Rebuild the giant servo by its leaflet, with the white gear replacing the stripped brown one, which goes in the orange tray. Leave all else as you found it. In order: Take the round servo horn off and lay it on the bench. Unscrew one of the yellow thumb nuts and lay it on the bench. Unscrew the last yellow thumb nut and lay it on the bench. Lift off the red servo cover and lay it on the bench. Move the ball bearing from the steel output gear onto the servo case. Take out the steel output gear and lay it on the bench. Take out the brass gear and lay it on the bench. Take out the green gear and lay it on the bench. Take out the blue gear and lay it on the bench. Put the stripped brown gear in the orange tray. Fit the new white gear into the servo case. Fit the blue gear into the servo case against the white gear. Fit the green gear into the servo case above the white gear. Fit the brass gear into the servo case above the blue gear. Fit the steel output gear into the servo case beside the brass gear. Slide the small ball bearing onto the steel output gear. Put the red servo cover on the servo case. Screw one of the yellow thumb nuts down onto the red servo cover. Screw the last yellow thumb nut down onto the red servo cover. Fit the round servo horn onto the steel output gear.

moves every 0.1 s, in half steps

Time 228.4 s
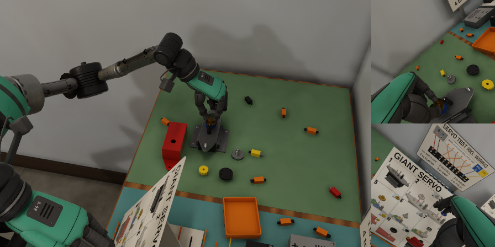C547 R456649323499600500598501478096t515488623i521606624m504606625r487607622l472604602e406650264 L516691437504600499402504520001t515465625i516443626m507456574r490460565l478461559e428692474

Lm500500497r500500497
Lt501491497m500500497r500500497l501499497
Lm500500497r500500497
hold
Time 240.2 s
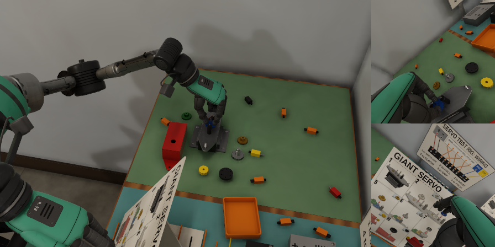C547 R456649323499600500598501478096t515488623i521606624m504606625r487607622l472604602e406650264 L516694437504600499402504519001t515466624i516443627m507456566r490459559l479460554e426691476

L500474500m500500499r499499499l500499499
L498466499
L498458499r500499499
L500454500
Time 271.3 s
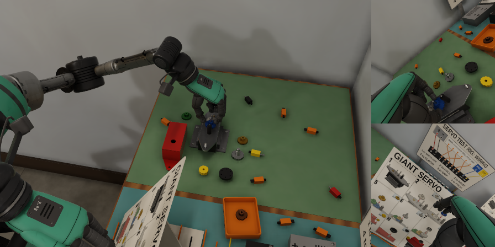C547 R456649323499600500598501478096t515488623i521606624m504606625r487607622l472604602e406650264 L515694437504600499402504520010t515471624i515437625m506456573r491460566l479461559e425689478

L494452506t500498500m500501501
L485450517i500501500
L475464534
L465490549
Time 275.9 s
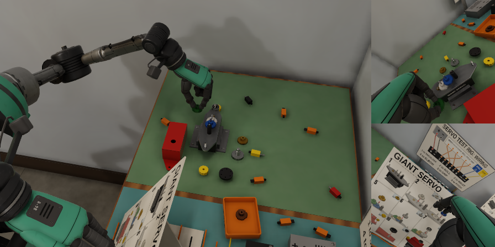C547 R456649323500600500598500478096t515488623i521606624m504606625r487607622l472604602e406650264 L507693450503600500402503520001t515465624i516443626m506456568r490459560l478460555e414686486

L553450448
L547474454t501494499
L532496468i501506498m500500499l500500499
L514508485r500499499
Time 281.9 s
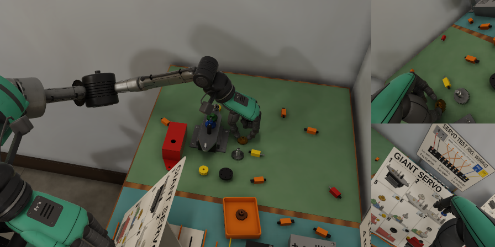C547 R456649323499600500598501478096t515488623i521606624m504606625r487607622l472604602e406650264 L538707434504600499402504520008t515469624i516437626m507456574r490460565l479461559e438691463

L498514499
L498508499
hold
hold
Lt500495500i500506500
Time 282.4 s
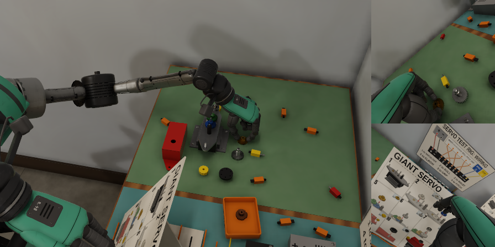C547 R456649323499600500598500478096t515488623i521606624m504606625r487607622l472604602e406650264 L538709434504600499402504520007t515469624i516437626m507456574r490460565l479461559e438692463

L500500500
Lt500495500i501506500
Lt500495500i500502500
Lt500498500i500503499
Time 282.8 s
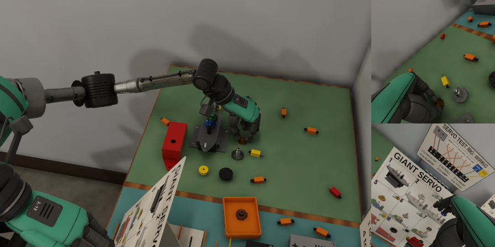C547 R456649323500600500598500478096t515488623i521606624m504606625r487607622l472604602e406650264 L538709434504600499402504520001t515465625i516441626m507457574r490460565l479461559e438692463

Lt500495498i501508497m500500499r500499500
Lt501494498i502509497m500500497r500499498l501499498
Lr500500497
Li501508498m500500497r500500497l501500497
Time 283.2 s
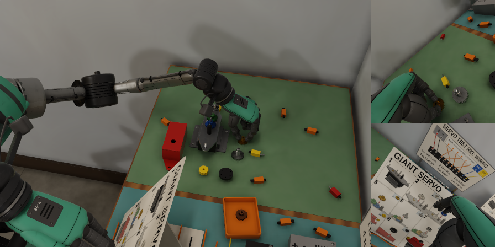C547 R456649323499600500598501478096t515488623i521606624m504606625r487607622l472604602e406650264 L538709434504600499402504520001t515465625i516442626m507456571r490460563l479461557e438692463

Lm500500497r500500497l500500498
hold
Lm500500497r500499498l500499498
hold
L499498502
L499492502
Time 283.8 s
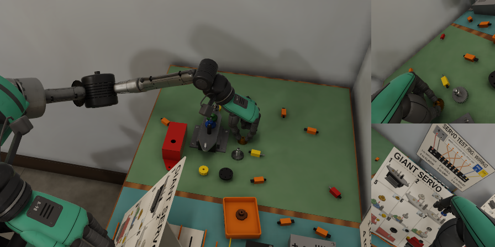C547 R456649323499600500598501478096t515488623i521606624m504606625r487607622l472604602e406650264 L538709434504600499402504520001t515465625i516442626m507456567r490459560l479460554e438692463

L492474502
L480448502
L462428505r500499499l500500499
L442418507
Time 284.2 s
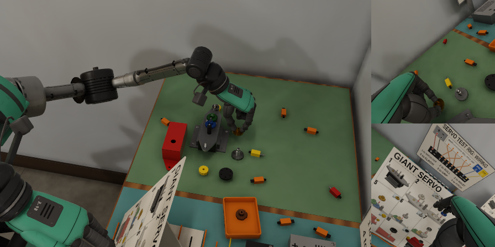C547 R456649323499600500598501478096t515488623i521606624m504606625r487607622l472604602e406650264 L534700435504600499402504520001t515465625i516442626m507456567r490459560l479460554e437689465

L429422508
L424430509e473480540
L431452509e471484539
L446478507
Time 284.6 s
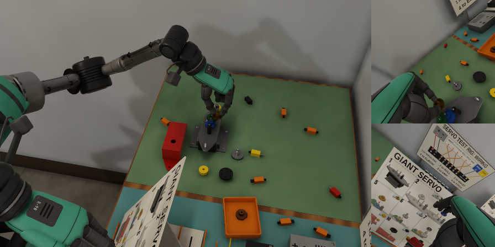C547 R456649323499600500598501478096t515488623i521606624m504606625r487607622l472604602e406650264 L518685436505600500402505520001t515465625i516442626m507456567r490458559l479460553e432686473

L466502502
L485510502
L496508500
L500504500499500502500
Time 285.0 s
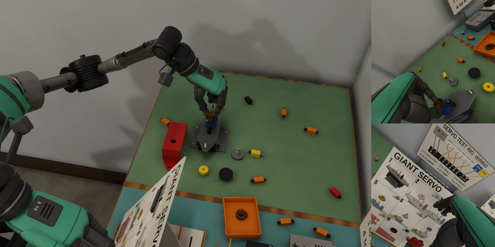C547 R456649323499600500598501478096t515488623i521606624m504606625r487607622l472604602e406650264 L515687436504600500402504520001t515465625i516442626m507456567r490458559l479460553e429687476

hold
hold
hold
L497500501
hold
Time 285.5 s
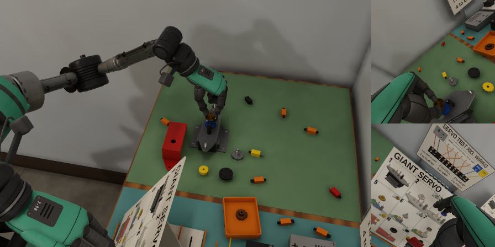C547 R456649323499600500598500478096t515488623i521606624m504606625r487607622l472604602e406650264 L515687437504600499402504520001t515465625i516442626m507456567r490458559l479460553e429687476

L499502502
L499504502
L499506502
L498508499
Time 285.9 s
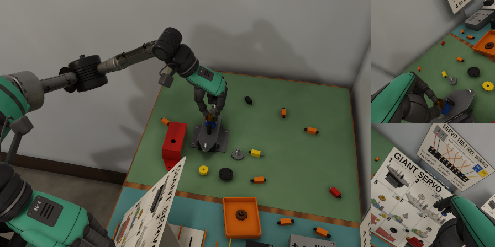C547 R456649323499600500598501478096t515488623i521606624m504606625r487607622l472604602e406650264 L515688437504600499402504520001t515465625i516442626m507456567r490458559l479460553e428687476

L500512500
L500516500
L500520500
L500524500
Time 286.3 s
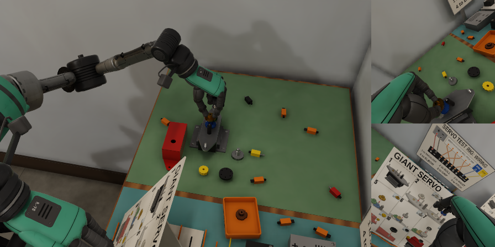C547 R456649322500600500598500478096t515488623i521606624m504606625r487607622l472604602e406650264 L515688437505600499402505520001t515465625i516442626m507456567r490458559l479460553e427687477

L502502501
hold
L503502499
hold
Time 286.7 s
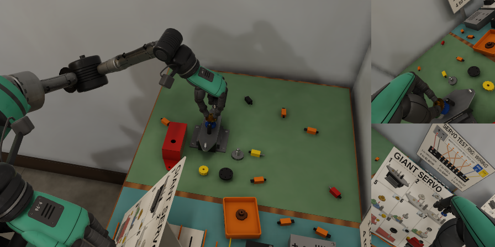C547 R456649323499600500598501478096t515488623i521606624m504606625r487607622l472604602e406650264 L515689437504600499402504520001t515465625i516442626m507456567r490458559l479460553e428687476

hold
hold
L498500499
L498506499
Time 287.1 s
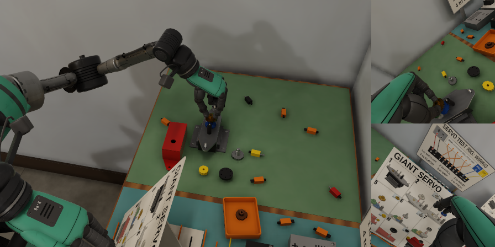C547 R456649323499600500598501478096t515488623i521606624m504606625r487607622l472604602e406650264 L515689437504600499402504520000t515465625i516442626m507456567r490458559l479460553e428687476

L498510499
L498512499
L498510499
L498508499
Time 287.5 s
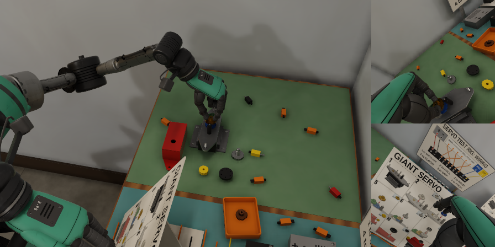C547 R456649323499600500598501478096t515488623i521606624m504606625r487607622l472604602e406650264 L515691437504600499402504520000t515464625i516442626m507456567r490458559l479460553e427688477

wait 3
Lt501497499i501504499
Lt501500500i500501500
Lt500501500i500499500
Lt500502500i500498500
Lt500503500i500497500
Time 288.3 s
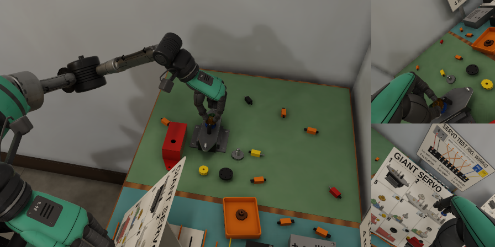C547 R456649323499600500598500478096t515488623i521606624m504606625r487607622l472604602e406650264 L515691437504600499402504520002t515465625i516440626m507456567r490458559l479460553e427688477

Lt500504500i499497500
Lt500506500i499495499m500500502r500500502l500500502
Lt500504500i499497499m500501504r500501505
Lt501500500i500499499m500502504
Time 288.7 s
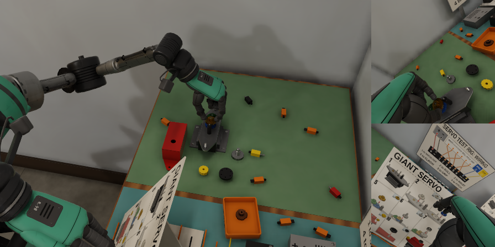C547 R456649323499600500598501478096t515488623i521606624m504606625r487607622l472604602e406650264 L515692437504600499402504520009t515471624i515436625m507457570r490459563l478460555e427688477

Lt500498500m500501503r500502503l500500502
L499494502m499500502r500500502
L499484502r500500502l500500502
L506474494m500499502l500500502
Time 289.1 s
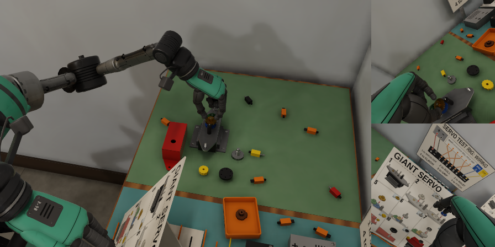C547 R456649323499600500598500478096t515488623i521606624m504606625r487607622l472604602e406650264 L515690437504600499402504520007t515469624i515437625m506458572r490459566l478460557e427688477

L518470483
L534478467l501501502
L554496451
L565518441501500498500
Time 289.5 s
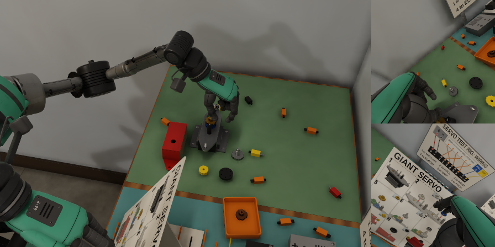C547 R456649323500600500598500478096t515488623i521606624m504606625r487607622l472604602e406650264 L524687429503600499402503520007t515469624i515437625m507457574r490459566l479461560e435686469

L565538441
L552550454
L532554471
L517546484
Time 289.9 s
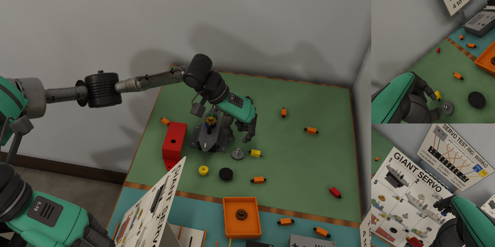C547 R456649322499600500598500478096t515488623i521606624m504606625r487607622l472604602e406650264 L533696421504600500402504520007t515469624i515437625m507457574r490459566l479461560e441689460

L506528494
L500512500
hold
L500500500
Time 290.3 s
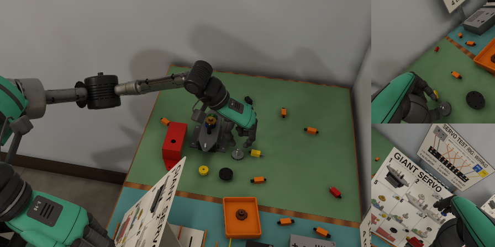C547 R456649323499600500598500478096t515488623i521606624m504606625r487607622l472604602e406650264 L533700421504600499402504520007t515469624i515437625m507457574r490459566l479461560e441690460

hold
hold
L501504503
L501510503
L501518503
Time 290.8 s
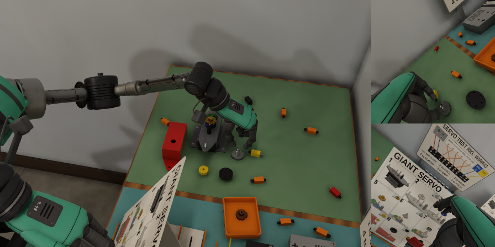C547 R456649323499600500598501478096t515488623i521606624m504606625r487607622l472604602e406650264 L534701421504600499402504520007t515469624i515437625m507457574r490459566l479461560e440691460

L500520500
L500522500
L500520500
L499522502
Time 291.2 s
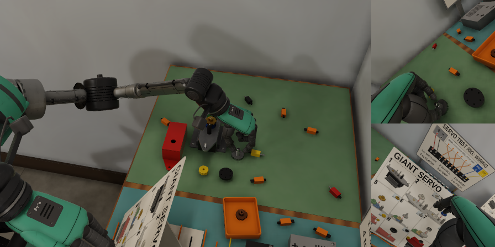C547 R456649323499600500598501478096t515488623i521606624m504606625r487607622l472604602e406650264 L534706421504600500402504520007t515469624i515437625m507457574r490459566l479461560e439692460

L497520501
L500512500
hold
hold
Lt500497500i500502500
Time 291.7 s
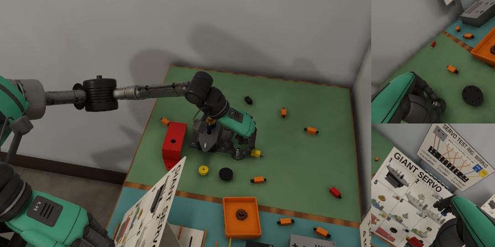C547 R456649323499600500598500478096t515488623i521606624m504606625r487607622l472604602e406650264 L534708421504600500402504520007t515469624i515437625m507457574r490459566l479461560e438694460

Lt500495500i500504500
Lt500499500
Li500504500
Li500504500
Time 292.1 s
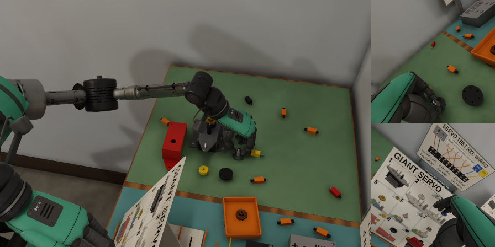C547 R456649323499600500598501478096t515488623i521606624m504606625r487607622l472604602e406650264 L534708421504600499402504520003t515467625i516441626m507457574r490459566l479461560e439694460

Li500505500
Lt500497499i500502499
Lt501493498i501505498m500500499r500500498l500500499
Lt501490497i501507497m500500497r500500497l500500497
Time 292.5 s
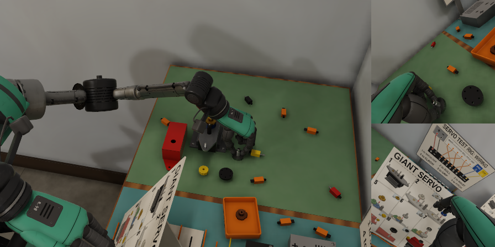C547 R456649323499600500598501478096t515488623i521606624m504606625r487607622l472604602e406650264 L534708421504600499402504520003t515467624i516442625m507457574r490459566l479461559e439694460

Ll501500497
Lm500500497r500500497
Lm500500497r500500497l501499498
Lm500500497l500500498
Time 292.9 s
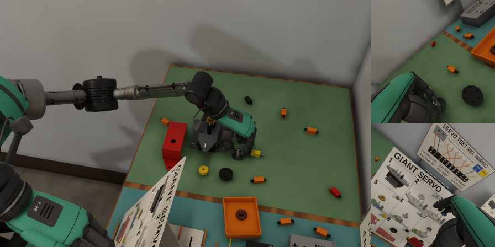C547 R456649323499600500598501478096t515488623i521606624m504606625r487607622l472604602e406650264 L534708421504600500402504520002t514467624i516443625m507456569r491460561l479460556e439694460

Lm500500497r499500497l500500498
L498494499m500500497l500500498
L497484501m500500497r500499497l500499498
L490458505
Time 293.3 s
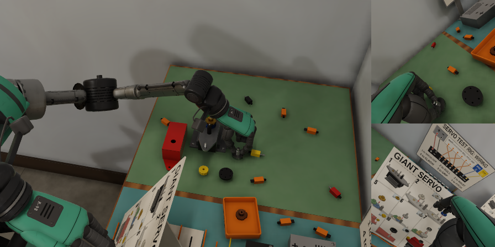C547 R456649323499600500598501478096t515488623i521606624m504606625r487607622l472604602e406650264 L533706421504600499402504520001t515466624i516443625m507456565r490459558l479460553e439693460

L481434512t501492498i501507498m500500497r500499498l500499498
L463418522
L447418529e487472537
L436424536m500499499r500499499l500499499
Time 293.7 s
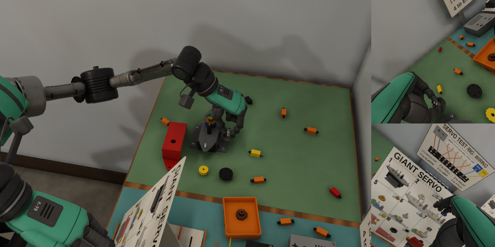C547 R456649323499600500598501478096t515488623i521606624m504606625r487607622l472604602e406650264 L525690426505600500402505520001t515465624i516443625m507456563r490459557l478459551e438689465

L433440536
L444470529499500502500
L461496521
L479512511
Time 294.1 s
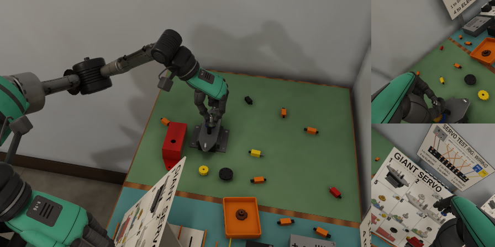C547 R456649323499600500598501478096t515488623i521606624m504606625r487607622l472604602e406650264 L515685431505600499402505520001t515465624i516443625m507455563r490458556l478458551e432687473

L492512505
hold
L500502500
hold
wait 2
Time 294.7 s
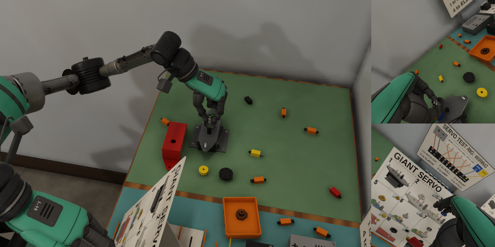C547 R456649323499600500598501478096t515488623i521606624m504606625r487607622l472604602e406650264 L515687431504600499402504520001t515465624i516443625m507455563r490458556l478458551e431687474

L499498502
L498500503
hold
L499504502
L500506500
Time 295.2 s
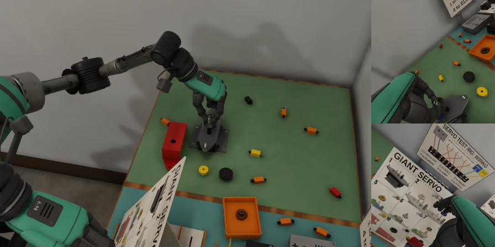C547 R456649323499600500598500478096t515488623i521606624m504606625r487607622l472604602e406650264 L515687432504600499402504520001t515465624i516443625m507455563r490458556l478458551e430687474

L500510500
L500510500
L500514500
hold
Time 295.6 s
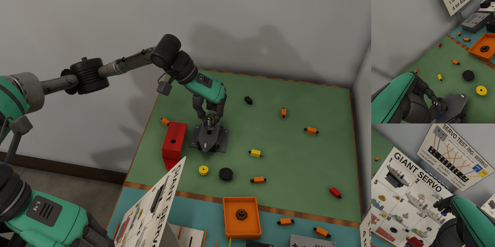C547 R456649323500600500598500478096t515488623i521606624m504606625r487607622l472604602e406650264 L515689431504600499402504520001t515466624i516443625m507455563r490458556l478458551e429688475

hold
Lt501494498i501505498r500499500
Lt500498499i500502499
Lt500501500i500499500r500501500
